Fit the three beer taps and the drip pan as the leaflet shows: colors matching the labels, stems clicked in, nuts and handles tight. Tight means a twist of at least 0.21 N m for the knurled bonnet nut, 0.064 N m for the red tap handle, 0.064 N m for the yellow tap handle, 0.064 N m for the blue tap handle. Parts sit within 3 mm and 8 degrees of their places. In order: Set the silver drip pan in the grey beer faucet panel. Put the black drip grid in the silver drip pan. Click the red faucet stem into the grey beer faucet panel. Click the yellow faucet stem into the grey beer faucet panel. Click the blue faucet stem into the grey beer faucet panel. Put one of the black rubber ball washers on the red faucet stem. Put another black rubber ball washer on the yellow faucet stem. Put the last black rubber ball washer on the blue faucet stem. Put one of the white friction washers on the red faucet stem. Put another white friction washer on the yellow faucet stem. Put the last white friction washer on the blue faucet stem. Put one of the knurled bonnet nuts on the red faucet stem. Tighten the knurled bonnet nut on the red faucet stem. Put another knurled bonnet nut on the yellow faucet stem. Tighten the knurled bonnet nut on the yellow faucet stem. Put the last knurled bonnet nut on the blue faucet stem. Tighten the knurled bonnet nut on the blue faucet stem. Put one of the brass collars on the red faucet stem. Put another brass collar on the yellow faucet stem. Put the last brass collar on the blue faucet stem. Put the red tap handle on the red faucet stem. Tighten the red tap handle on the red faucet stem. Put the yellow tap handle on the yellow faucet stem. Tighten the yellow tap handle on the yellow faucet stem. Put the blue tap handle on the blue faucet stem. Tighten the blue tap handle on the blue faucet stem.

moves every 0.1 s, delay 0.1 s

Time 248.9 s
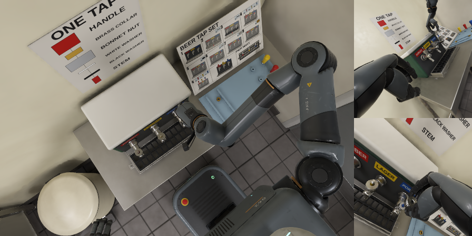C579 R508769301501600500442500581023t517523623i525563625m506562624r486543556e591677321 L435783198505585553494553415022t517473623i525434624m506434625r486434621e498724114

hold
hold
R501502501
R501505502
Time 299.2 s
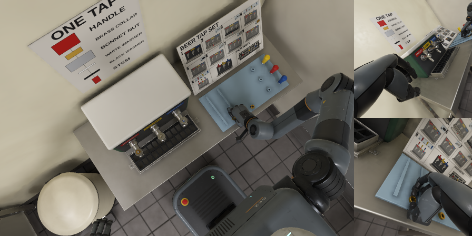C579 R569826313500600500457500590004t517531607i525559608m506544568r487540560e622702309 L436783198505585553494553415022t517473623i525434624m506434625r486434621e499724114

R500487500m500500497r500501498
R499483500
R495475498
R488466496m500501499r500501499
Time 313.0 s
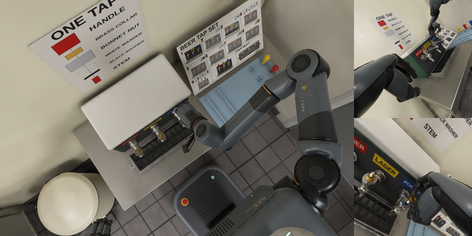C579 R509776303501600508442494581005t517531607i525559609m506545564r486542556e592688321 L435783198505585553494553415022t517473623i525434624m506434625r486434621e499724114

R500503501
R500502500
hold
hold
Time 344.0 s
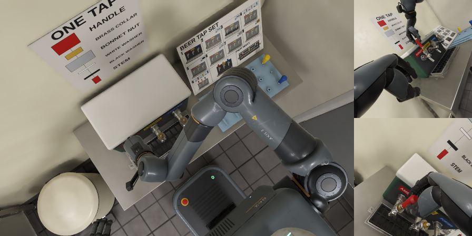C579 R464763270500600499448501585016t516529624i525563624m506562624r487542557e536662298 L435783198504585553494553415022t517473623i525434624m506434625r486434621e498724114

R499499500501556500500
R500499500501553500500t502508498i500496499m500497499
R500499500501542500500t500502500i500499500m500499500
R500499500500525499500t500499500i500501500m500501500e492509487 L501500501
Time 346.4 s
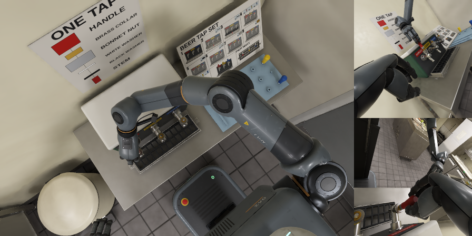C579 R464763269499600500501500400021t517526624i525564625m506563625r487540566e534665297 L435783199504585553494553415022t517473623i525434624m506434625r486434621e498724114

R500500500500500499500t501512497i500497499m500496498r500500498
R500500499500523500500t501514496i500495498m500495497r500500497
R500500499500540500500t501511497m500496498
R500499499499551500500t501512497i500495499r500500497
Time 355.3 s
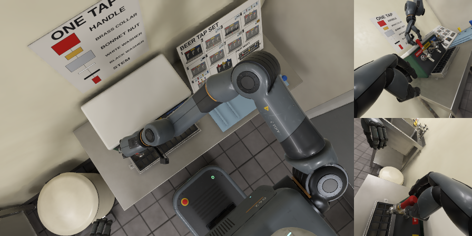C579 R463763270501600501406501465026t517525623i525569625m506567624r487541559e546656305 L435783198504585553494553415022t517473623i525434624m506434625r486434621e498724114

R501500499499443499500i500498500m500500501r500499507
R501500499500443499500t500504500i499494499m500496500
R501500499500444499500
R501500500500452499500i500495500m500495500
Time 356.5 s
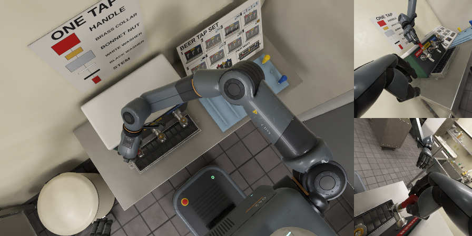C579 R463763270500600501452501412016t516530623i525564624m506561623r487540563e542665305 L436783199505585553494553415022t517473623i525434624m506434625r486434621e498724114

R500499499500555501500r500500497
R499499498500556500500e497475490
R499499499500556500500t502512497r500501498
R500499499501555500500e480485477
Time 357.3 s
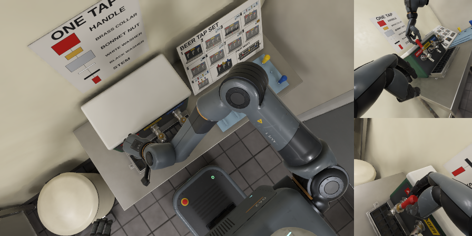C579 R464763270500600499418501557016t516529623i525563625m506561624r487541558e536651295 L436783198504585553494553415022t517473623i525434624m506434625r486434621e498724114

R498499499501556500500e478528483
R499499499501556500500e482538489
R499500500500555499500t503511497i500495498r500501499
R499500500500547499500t501505499i500498499m500499499
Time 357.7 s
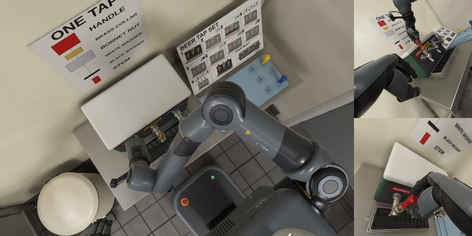C579 R464763270499600499487500599016t516529623i525563625m506561624r487542557e527662288 L436783198504585553494553415022t517473623i525434624m506434625r486434621e498724114

R499499500501536499500t499500500i500501500m500501500r500499500
R500499500501521500500t500499500r500499501
R500500501500508500500t500498500i500502500m500502500 L501499501
Rt501498500i500502500m500502500
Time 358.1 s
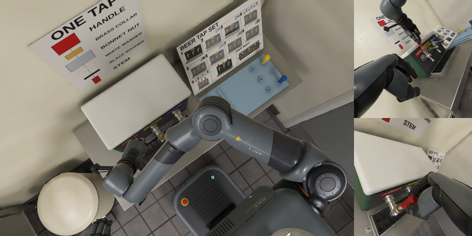C579 R464763270500600500540500592019t515527623i525564625m506562624r487542557e523671283 L435783198505585553494553415022t517473623i525434624m506434625r486434621e498724114

Rt501498500i500503500m500503500
R500500499500500500500t501498500
hold
R499500499500497500500t501500500i500502500m500502500r500500501
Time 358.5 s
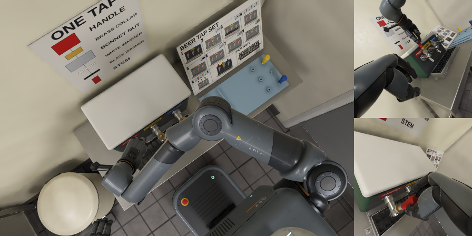C579 R464763270500600500542500591025t516524624i525567625m506565624r487542557e523671282 L436783198504585553494553415022t517473623i525434624m506434625r486434621e498724114

R499500500500486500500t500501500m500502500r500499505 L500500500
R500500501500473500500i500501500m500502501r500498506e506484508
R500499500500459500500t500501500m500502501r500499506
R500499500500449500500r500500505
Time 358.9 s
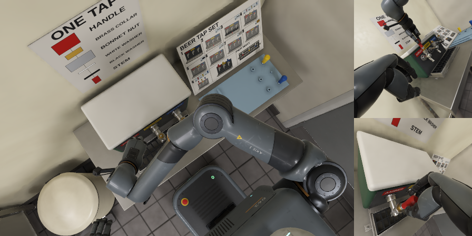C579 R463763270501600500521500598026t516525624i525568625m506567624r487541561e524668284 L435783198505585553494553415022t517473623i525434624m506434625r486434621e498724114

R501500500500445500500e520475522
R501500500499444500500r500500502
R500500500499445500500e526482525
R500500500499445500500 L500500500
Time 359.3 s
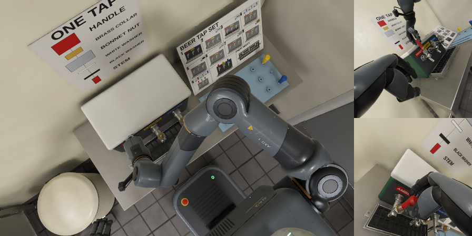C579 R463763270501600501445500583027t516525624i525568625m506568625r487540566e532658293 L436783198505585553494553416022t517473623i525434624m506434625r486434621e498724114

R501500500499444500500e528493525
R501500500499444500500
R500500501499444500500
R500501502499445500500
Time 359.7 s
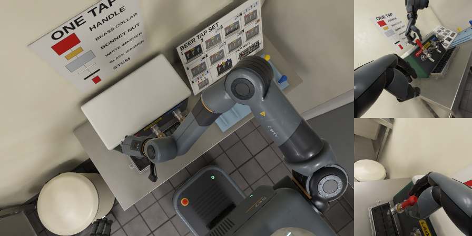C579 R463763269501600501401501515027t517525624i525568625m506568625r487540567e543654302 L436783198505585553494553416022t517473623i525434624m506434625r486434621e498724114

R500501502499445500500
R500500501499444500500
R500500500499444500500e486519495
R500500501499445499500t500504500i500496500m500496500
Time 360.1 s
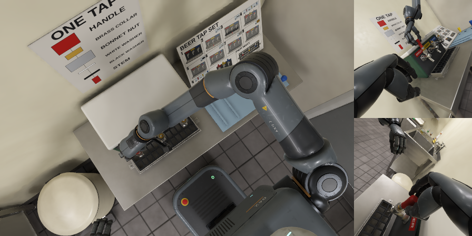C579 R464763269500600501423501436027t517525624i525568625m506568625r487540567e545658305 L436783198504585553494553415022t517473623i525434624m506434625r486434621e498724114

R500501501500445499500t500505500i500495500m500495500
R499500500500448500500t500505500i500495500m500495500
R499499499499459499500t500504500i500496500m500496500
R499499499500475499500t500503499i500498499m500498499
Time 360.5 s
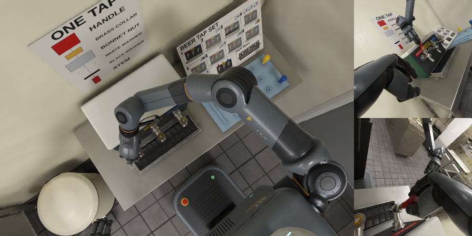C579 R464764270499600500494500400019t517528624i525564625m506564625r487540567e535668298 L435783198504585553494553415022t517473623i525434624m506434625r486434621e498724114

R499499500500500500500t501508498i500497499m500497498r500500498
R499500500500523500500t501513496i500495498m500495497r500500497
R499499500500541500500
R499499500500551501500t501513496i499494498m500495498r500500497
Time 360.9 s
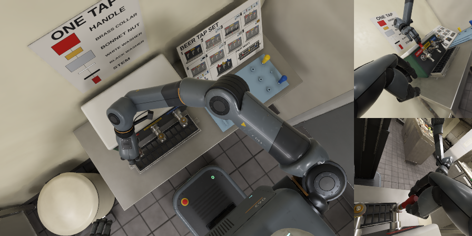C579 R464764270500600500499500400017t517529623i525563624m506562624r487540565e533669297 L435783198505585553494553415022t517473623i525434624m506434625r486434621e498724114

R499499499499555501500r500500497
R499498499499555501500
R498498500500555501500r500500497
R498498500500556501500
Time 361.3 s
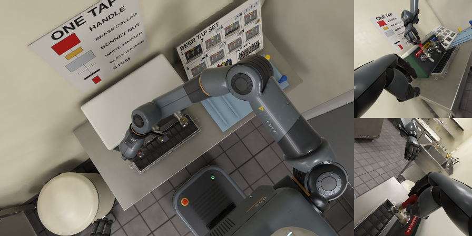C579 R464764270501600500428500431016t517530623i525563624m506562624r487540561e545661306 L436783199505585553494553415022t517473623i525434624m506434625r486434621e498724114

R498498500500556501500
R498498500501555500500r500501498
R497498500501555500500e477488476
R498498501501555500500
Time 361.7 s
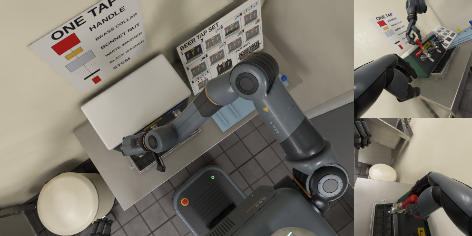C579 R464764269501600499400501508016t517530623i525563624m506562624r487541559e544654303 L436783198505585553494553415022t517473623i525434624m506434625r486434621e498724114

R498498501501555500500r500501499e472499470
R498498501502555500500
R499498502502556500500 L500500501
R499498502501556500500
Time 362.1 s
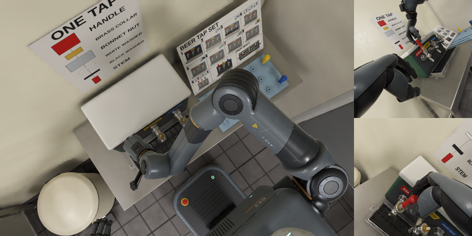C579 R464764270500600499439501579016t516530623i525563624m506562624r487542557e533654292 L435783198505585553494553415022t517473623i525434624m506434625r486434621e498724114

R499499502501556500500
R500499501501552499500t501509498i500496499m500497499
R501498501500541499500t500502500i500499500m500499500
R501499501500528500500t500499500i500501500m500501500
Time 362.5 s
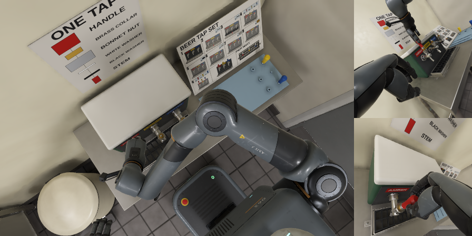C579 R464764270500600500517500599017t516529623i525563624m506562624r487542557e524666284 L435783198504585553494553415022t517473623i525434624m506434625r486434621e498724114

R501499500500514500500t500499500i500502500m500502500
Rt501499500i500503500m500503500
Rt501499500i500503500m500503500 L501499500
R499500500t501499499 L500500499
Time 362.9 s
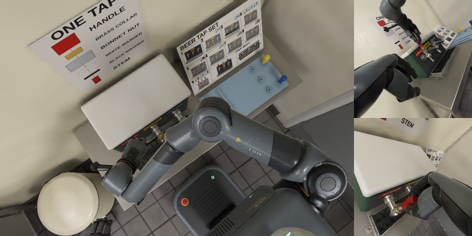C579 R464763270500600500542500591022t516526624i525565624m506564624r487542557e523670282 L435783199505585553494553415022t517473623i525434624m506434625r486434621e498724114

R499500500500496500500
R499500500500486500500e502490502 L500500500
R500500500500473500500t500501500m500501500r500499502
R501499500500459500500i500501500m500502500r500499505
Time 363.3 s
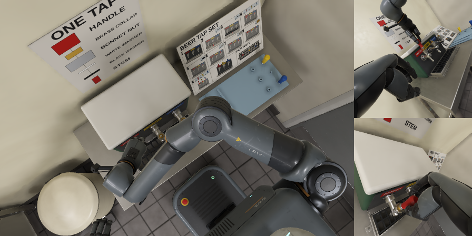C579 R463764270501600500533500594024t517525623i525567624m506566624r487542557e523668282 L435783198505585553494553415022t517473623i525434624m506434625r486434621e498724114

R501500500500449501500t500500501r500498506e516476519
R500500500500446501500r500499506
R501499500500445500500e522478522
R500499500500444500500
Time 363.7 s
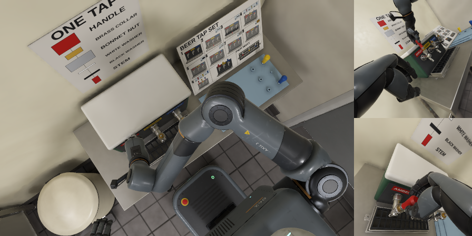C579 R463764270500600500464500593026t517525624i525567624m506568624r487540563e529659289 L436783198505585553494553416022t517473623i525434624m506434625r486434621e498724114

R500500500499444500500t500505500i500497500m500497500r500500502e527489526
R501501500499444500500t500501499i500496500m500496500
R501500501500448500500t500501499m500496500
R501500502500459500500i500496500m500496500
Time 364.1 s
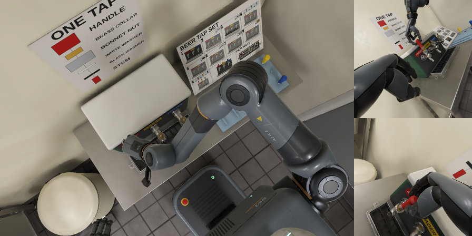C579 R463764269500600500406500535022t517527624i525565624m506565624r487540566e540654300 L436783198505585553494553416022t517473623i525434624m506434625r486434621e498724114

R500500501499475500500t500499500i500496500m500496500
R500500501499499500500i500501500m500496500e501499501
R500500500499522500500i500499500m500501500e492496492
R499500499499541501500t500505499i500497499m500499499r500500499
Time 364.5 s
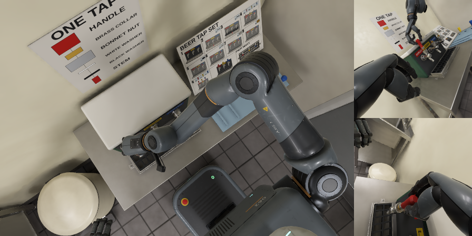C579 R464764270500600500400500500020t517526623i525564625m506561625r487540567e545654304 L435783199505585553494553415022t517473623i525434624m506434625r486434621e498724114

R499499499500552501500t500509498i500494498m500497498r500500497e476499477
R500499500500556500500t501511497i500494498m500495498e471500471
R500499501500556500500t502510498r500500497
R500499501501556500500t503510498m500494498r500500497
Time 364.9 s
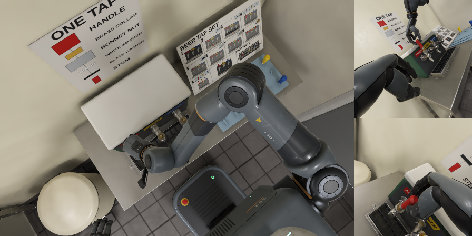C579 R463764270500600499423501564017t515528623i525562624m506562624r487540564e536654296 L436783198504585553494553415022t517473623i525434624m506434625r486434621e498724114

R501499500501553499500t504510498r500500497e480529484
R501499500501543499500m500495498r500500497
R501500500500533500500t505510498r500500497
R502499500500529500500
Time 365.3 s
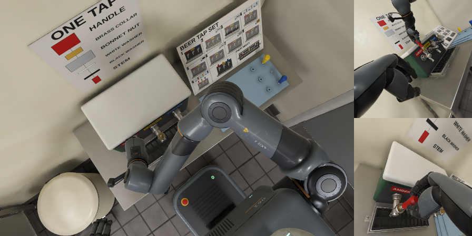C579 R463764270500600500487501599017t515528623i525561624m506562624r487540561e528664289 L435783198505585553494553415022t517473623i525434624m506434625r486434621e498724114

R503499500500529499500m500494498r500501498 L501499500
R502500500501528499500
R501500500501524500500
R500499500500514500500t505510498r500501499
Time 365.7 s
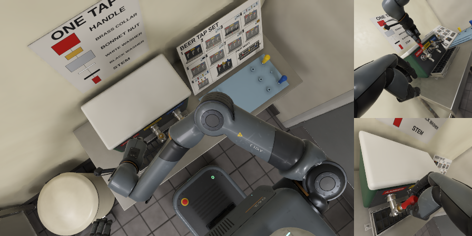C579 R464764270500600500530500595017t515528623i525562624m506561624r487541558e524671285 L435783198505585553494553415022t517473623i525434624m506434625r486434621e498724114

hold
hold
Rt505509498m500496498r500501499
Rt502504499i500498499m500498499
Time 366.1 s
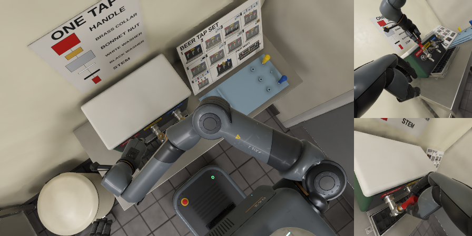C579 R464764270501600500541500591017t516528623i525561624m506561624r486542557e523673283 L435783198505585553494553415022t517473623i525434624m506434625r486434621e498724114

Rt499500500i500501500m500501500r500499500
Rt499499500r500499501
Rt500498500i500502500m500502500
Rt500498500i500502500m500502500
Rt500498500i500502500m500502500
Rt500499500
Rt501501500i500502500m500504500r500499503
R500494500i500502500r500499505
R501484500t501501500i500503500r500498506e502488502
